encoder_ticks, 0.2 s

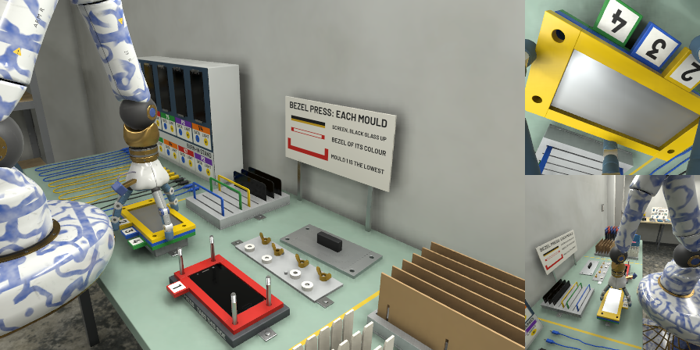R joints -10 23 9 142 -15 17 -62, 330 86 58, 0 -2 -100, -9 100 -2, 142, tips 0 -79 146, 73 39 145, -72 39 146. Torso joints 573. Base. Camera 96 -732 473, 51 78 -35, 83 -55 -2
1939,2305,2156,3660,1873,2243,1345,142,0,-79,146,73,39,145,-72,39,146,573,0,0,2048

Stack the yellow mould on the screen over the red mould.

1971,2266,2182,3664,1892,2278,1318,132,0,-68,149,48,27,152,-47,29,152,573,0,0,2048
